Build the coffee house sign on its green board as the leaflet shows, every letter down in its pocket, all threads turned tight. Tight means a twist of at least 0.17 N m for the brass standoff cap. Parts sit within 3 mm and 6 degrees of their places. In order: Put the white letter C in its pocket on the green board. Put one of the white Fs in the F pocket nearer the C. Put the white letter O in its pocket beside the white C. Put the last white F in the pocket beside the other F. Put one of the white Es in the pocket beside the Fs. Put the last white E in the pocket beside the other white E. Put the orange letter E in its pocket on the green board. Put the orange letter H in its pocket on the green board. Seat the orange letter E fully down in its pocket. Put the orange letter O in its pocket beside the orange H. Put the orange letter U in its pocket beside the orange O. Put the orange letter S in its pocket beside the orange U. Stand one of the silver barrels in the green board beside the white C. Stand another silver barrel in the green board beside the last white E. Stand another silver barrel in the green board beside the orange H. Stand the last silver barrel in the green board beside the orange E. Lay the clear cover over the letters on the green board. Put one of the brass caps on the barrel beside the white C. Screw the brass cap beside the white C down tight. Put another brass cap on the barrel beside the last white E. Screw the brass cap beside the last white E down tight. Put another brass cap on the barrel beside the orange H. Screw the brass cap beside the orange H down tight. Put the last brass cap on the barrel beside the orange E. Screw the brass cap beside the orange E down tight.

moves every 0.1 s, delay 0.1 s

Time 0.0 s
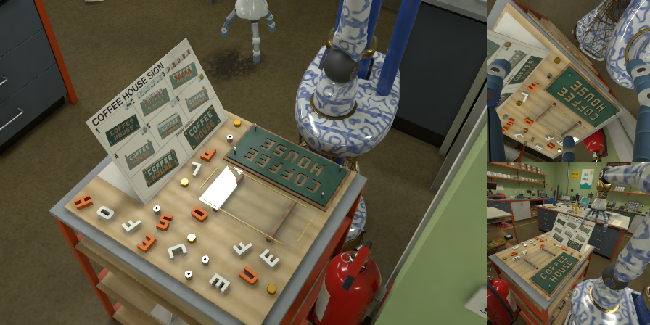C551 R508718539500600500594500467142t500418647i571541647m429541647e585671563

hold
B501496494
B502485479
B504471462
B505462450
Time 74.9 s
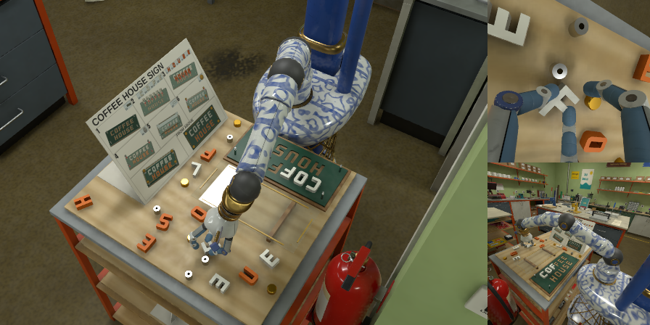C551 R479789412460591489432478570032t500478646i525515646m482511647e531713494

R500505500499500500500
R500504500
R500502500
hold
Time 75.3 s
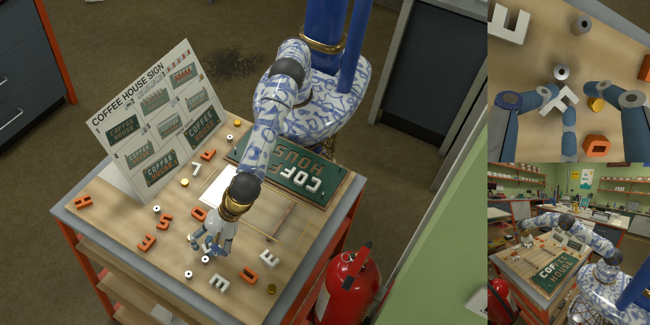C551 R479791412460591488432479570032t500478646i525515646m482511647e531713494

hold
Rt500501500m500499500
Rt500499500m501500500
Ri501501500m499500500
R500500500t500498500i502501500m499500500
Rt500498500i503502500m498500500
Rt500497500i503502500m497501500
R500499501i502501500m497501500
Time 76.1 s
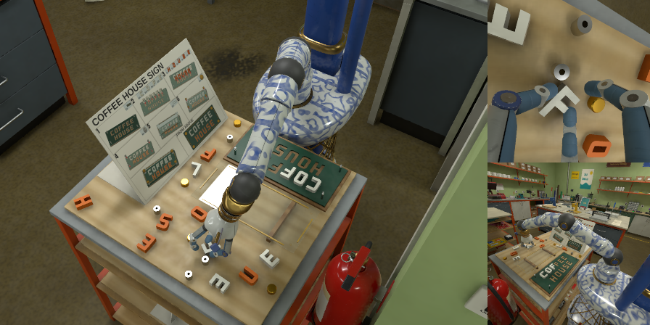C551 R479791412460591488432479570036t500475647i526516646m481513647e531713494

R500497501t500497500i500499500m496502500
R500492500i498498500m496502500
R500488499i497498500
R500486500t500499500m498500500
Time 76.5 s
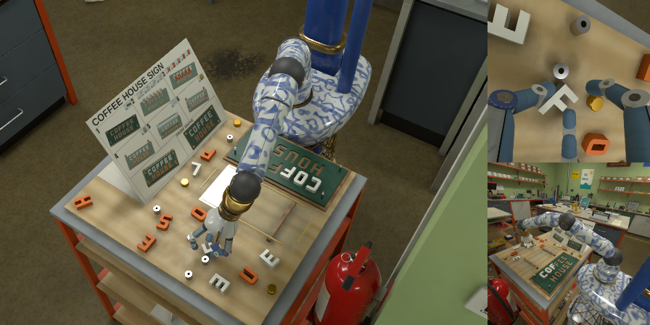C551 R479790412460591488432479570042t500472647i527516646m477514647e531713494

R500487500
R500492500
hold
hold
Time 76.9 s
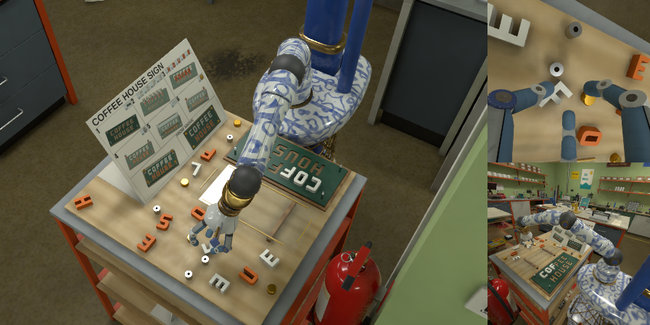C551 R479785412460591488432479570042t500471647i525515646m475514647e531711495

R500494500498502497500t500497500i502501500m498501499
R501489500495504494500t500492500i507504500m493504499
R501491499492507490500t500489500i510506500m490506500
R501495498490509486500
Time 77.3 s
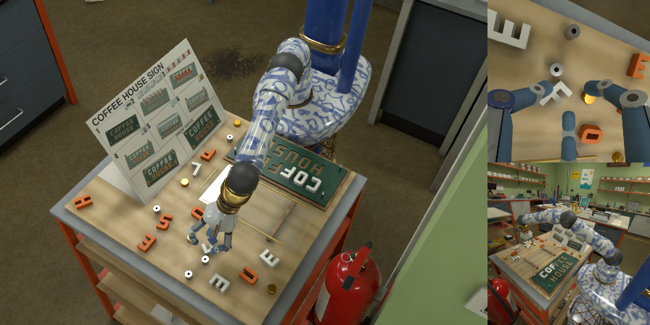C551 R480783412464592486433485573047t500468647i527516646m473515646e530710496

R502497498488511483500
R502497498488512481500
R502498498488513480500
R502499498489512479500
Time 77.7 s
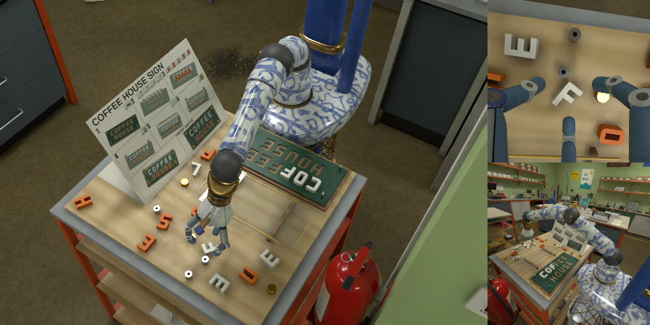C551 R481781411483595475445512583065t500460647i535520646m465520647e523706500

R502498498490511480500
R502500498492510482500
R501504499495508486500
R500507499496505490500
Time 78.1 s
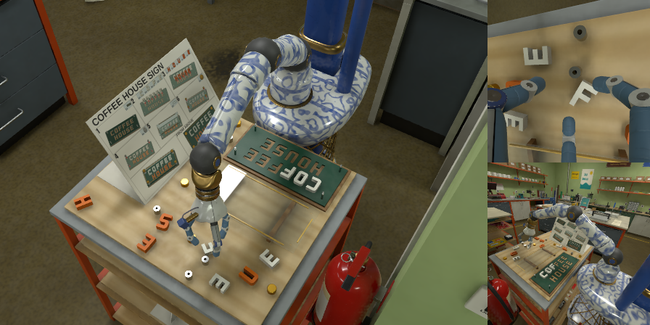C551 R483781410505593463467537587065t500460647i535521646m465520647e515705504

R500505500
hold
hold
R500500500
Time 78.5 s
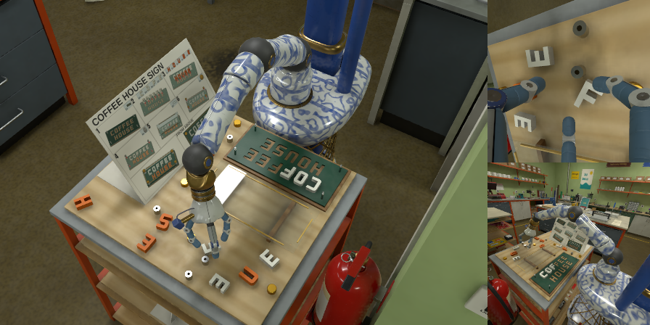C551 R483783409512591459474542587065t500460647i535521646m465520647e512706505

hold
hold
R500509500500501500500e495503500
R500518500
R500518500
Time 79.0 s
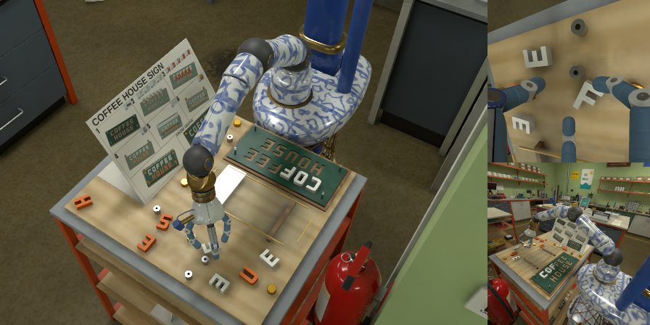C551 R483786409511591460475542587065t500460647i535521646m465520647e511707505

R501513500
R500507500
R500502500
hold
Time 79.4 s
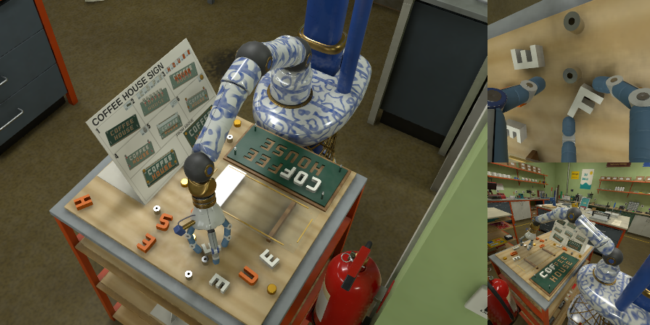C551 R483791409511591459475542587065t500460647i535521646m465520647e510709505

hold
Ri492496500m507496500
hold
hold
Ri496497500m504498500
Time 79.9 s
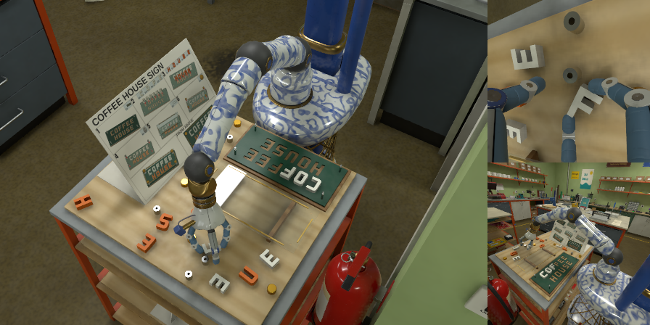C551 R483791409511591459475542587057t500460647i530518647m470517647e510709505

Ri495497500m506497499
Ri493496499m508497498
Ri491496499m509497498
Ri489497497m510498497
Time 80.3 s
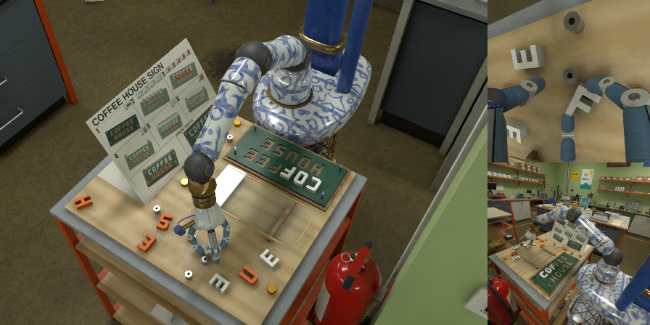C551 R483791409511591459475542587055t500460647i530515647m471515647e510709505

Ri488499497m511499497
Ri487501496m512500496
hold
hold
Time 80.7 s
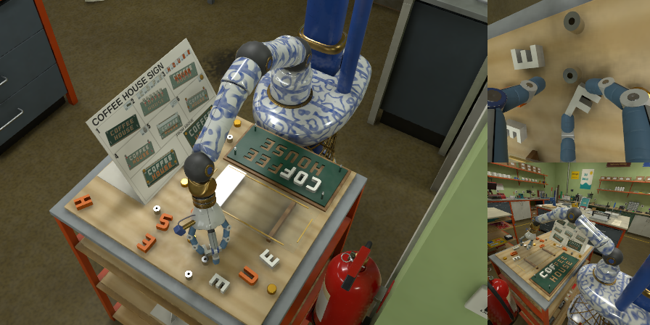C551 R483791409511591459475542587055t500460647i529516647m471515647e510709505

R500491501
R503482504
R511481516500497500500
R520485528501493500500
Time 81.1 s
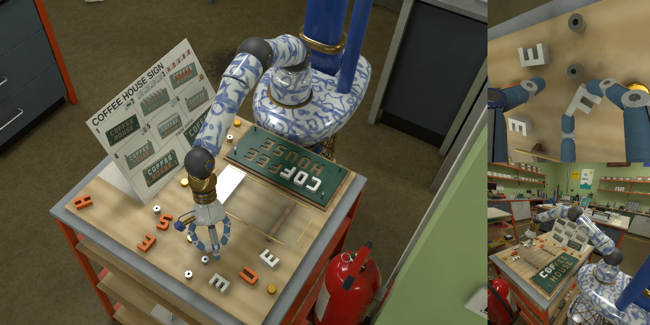C551 R484786411511591459475542587055t500460647i528517647m471516646e511706506

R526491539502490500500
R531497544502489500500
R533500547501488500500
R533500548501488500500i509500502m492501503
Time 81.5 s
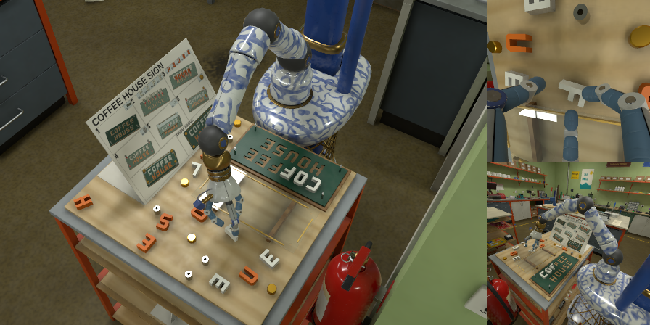C551 R496783428516591462462541583043t500460647i518516644m481515643e515692517

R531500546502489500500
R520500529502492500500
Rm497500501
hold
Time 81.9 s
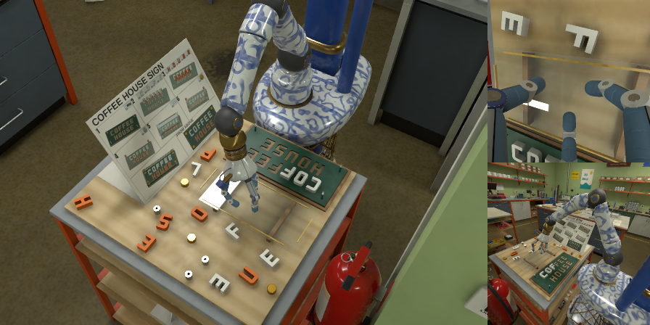C551 R506783443520591465451541577053t500460647i527516646m473516647e520683529

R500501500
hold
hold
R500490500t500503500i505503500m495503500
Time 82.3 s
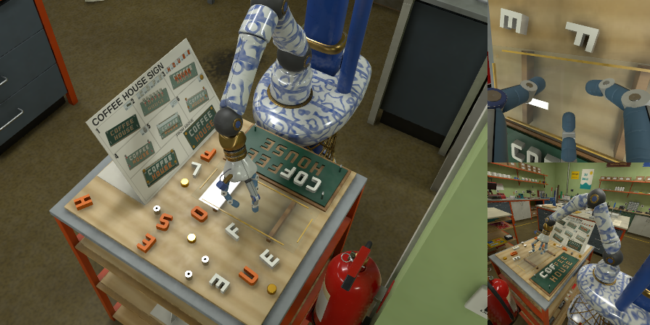C551 R506783443521592466451540578053t500460647i528516646m473516647e520683529

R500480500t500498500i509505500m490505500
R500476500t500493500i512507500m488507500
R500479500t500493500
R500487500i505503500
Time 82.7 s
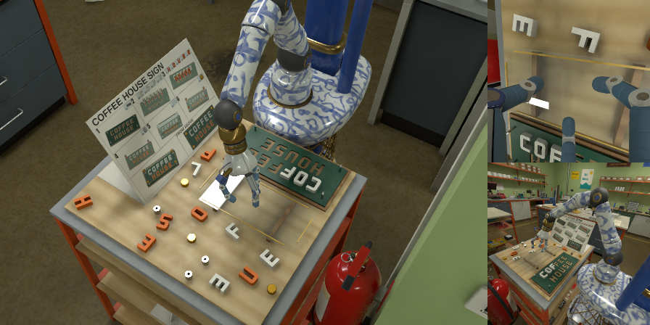C551 R506775443521592466451540578070t500456647i537521646m463521647e522681531

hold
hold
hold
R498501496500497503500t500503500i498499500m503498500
